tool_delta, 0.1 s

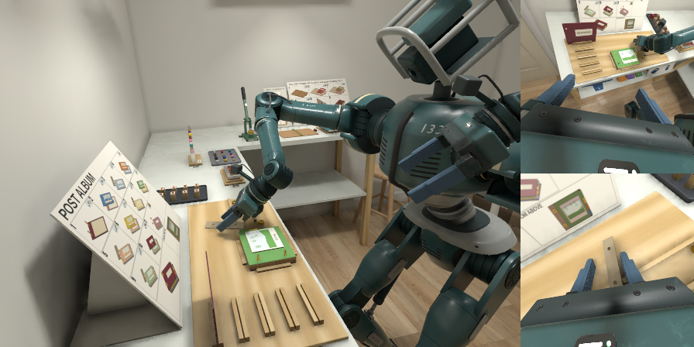R -121 439 772, -73 68 9, 12 -1 99, 46. L 239 204 478, -72 66 23, 27 -4 96, 110. Base. Camera 1269, -2 36 93, 100 4 0

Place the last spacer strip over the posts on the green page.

R495500505500500500482 L500500500 B500500500
